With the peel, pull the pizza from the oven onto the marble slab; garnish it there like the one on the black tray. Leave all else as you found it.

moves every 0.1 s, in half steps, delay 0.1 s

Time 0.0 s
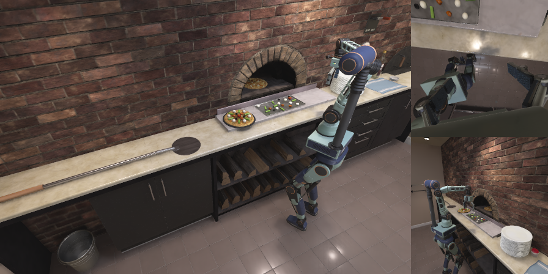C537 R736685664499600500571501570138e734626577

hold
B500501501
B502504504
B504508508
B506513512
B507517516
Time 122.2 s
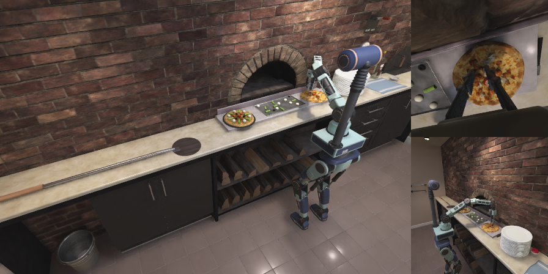C537 R732734747499600502592500540031e705666660

R403494485507500503500
R398498482507500503500
R401500483507500503500
R403502483507500503500e449488461
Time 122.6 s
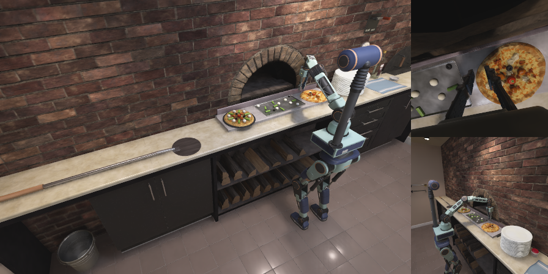C537 R711733743497600508592500539031e693660651

R403510483505500503500e452496465
R411518485505500503500e459498470
R441526492505500503500e471500479
R468530494
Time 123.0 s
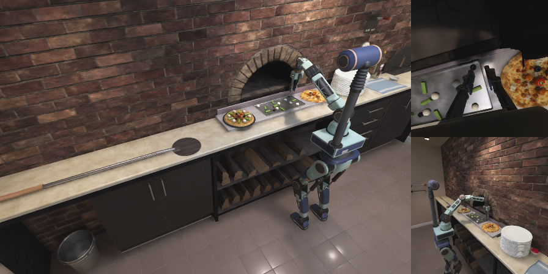C537 R691736740495599512592500539031e684659644

R489522498
hold
R500500500
hold
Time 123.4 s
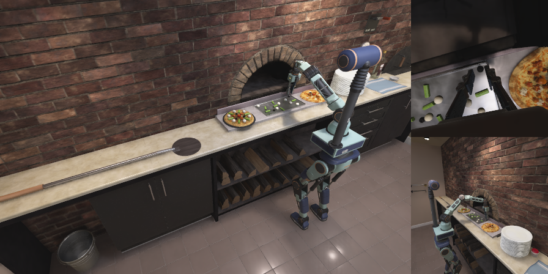C537 R689740740495599513592500539031e683660644

hold
hold
R502518498498500498500
R503536495495500497500
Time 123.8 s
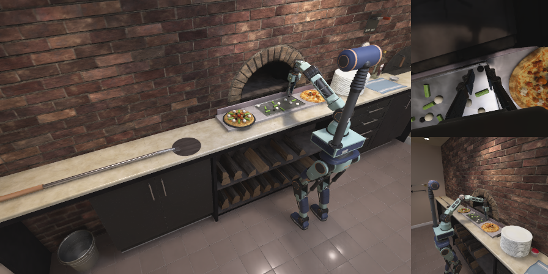C537 R689740740495599513592500539031e683660644

R503542495
R502532498498500500500
R500512500
R500498500
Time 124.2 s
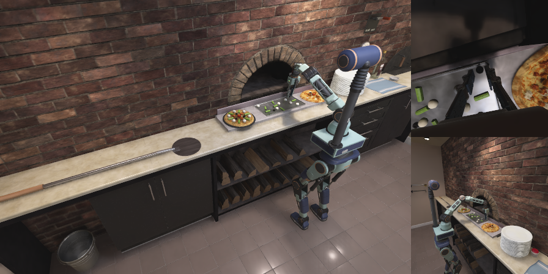C537 R689747739495599510592500539031e682663646

R498498500
R500504500
R500508500
hold
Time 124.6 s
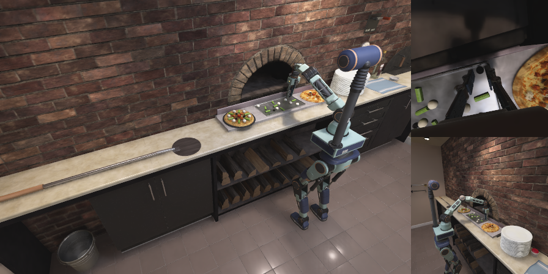C537 R689748739495599510592500539031e682663646

hold
R500500500500500500485
hold
hold
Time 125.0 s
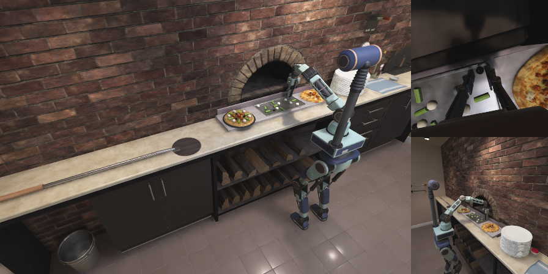C537 R689748739495599510592500539026e682663646

hold
hold
hold
R502480500
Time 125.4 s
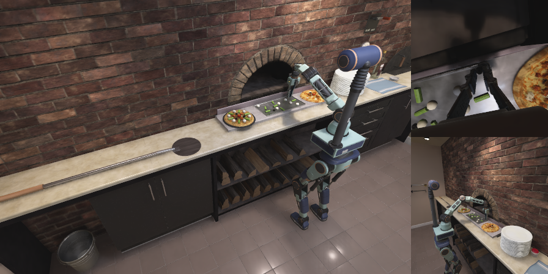C537 R689748739495599510592500539018e682663646

R508458500500498498500
R531438500498492498500e518484498
R555434497498486498500
R583452497496480499500
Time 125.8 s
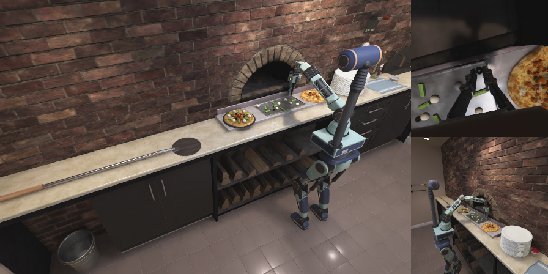C537 R693738739496600509590500543018e686659646

R601474496495476497500
R611494496495476497500
R611498494495476497500e545496521
R613500495495474497500e546502523
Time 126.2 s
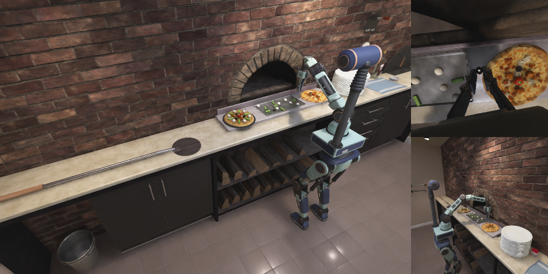C537 R716733738497600505581499558018e697656650

R609502496495474497500e550502525
R611502496495476497500e552504524
R611504496497476496500e552508524
R605522495497478496500
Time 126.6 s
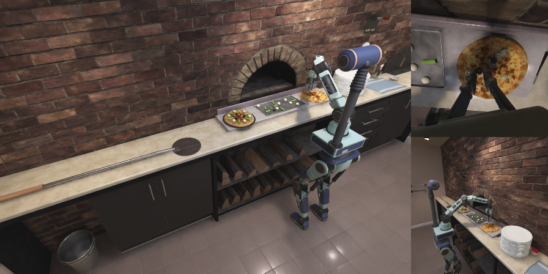C537 R740733736498600502569500573018e709657655

R589540496497482496500
R559550498497490496500
R526548499500496498500
R506532499
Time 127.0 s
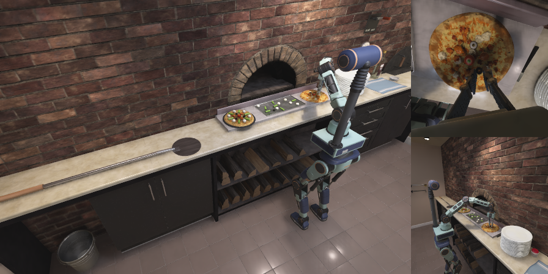C537 R757742736500600499560501580018e715661659

R500512500500500500509
R500502500
hold
hold
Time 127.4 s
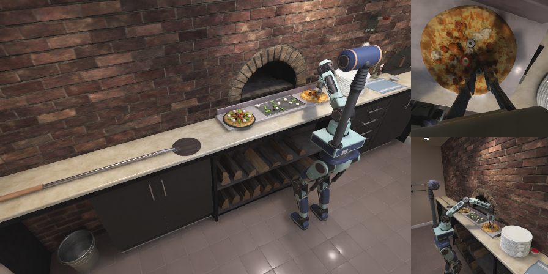C537 R757745735500600500560501580027e715661660

hold
hold
R496480499
R487458495500504500507
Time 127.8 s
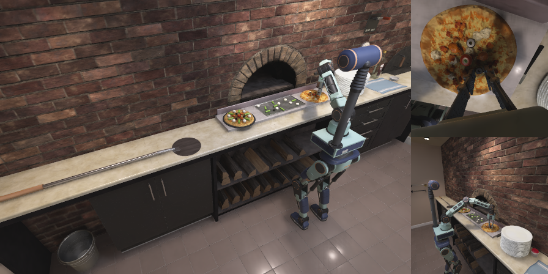C537 R757744735500600500560501580027e715660659

R464446483502514500500
R437450470500524500500e451466459
R412466459500530498500
R401486455500532498500
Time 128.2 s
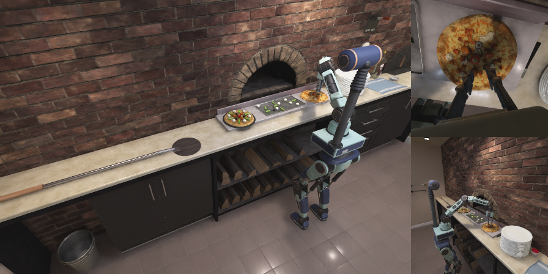C537 R747734731500600501570500572034e706653651

R400496451500536500500
R400498451498538500500e437478443
R400500451498538500500e438486445
R401500453498536500500e446488444
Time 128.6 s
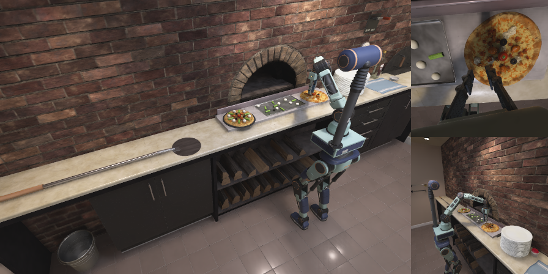C537 R725733720500600501587500550034e692647637

R405500454500538500500e452492444
R407500456500538500500e454494446
R405500456498538500500e457498448
R407500456498538500500e459500449
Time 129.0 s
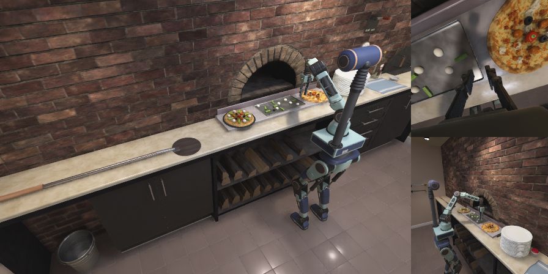C537 R704733711500600501597500524034e682646625

R407500456500540500500e459504447
R405500456500538500500e459506449
R405500454500538500500e461510451
R405500454500538500500e461514451
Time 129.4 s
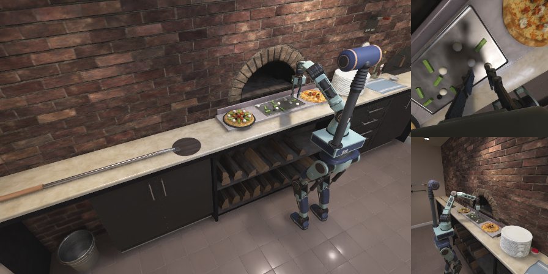C537 R683733701501600501600499495034e673647613

R403500452500538502500e462518453
R401500453500538502500e464518454
R401502453498538502500e467522456
R401502455500536500500e467524460
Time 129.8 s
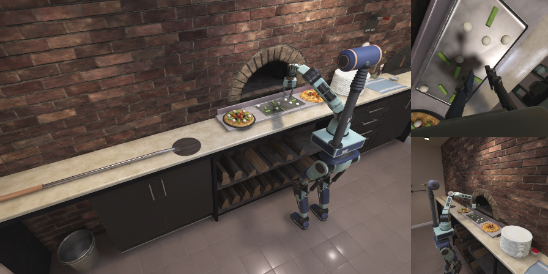C537 R661733691500600501594500466034e664651602

R403508454500534500500e468526462
R409516455500530502500e470528465
R434528466498524502500e475528477
R464534483500516502500
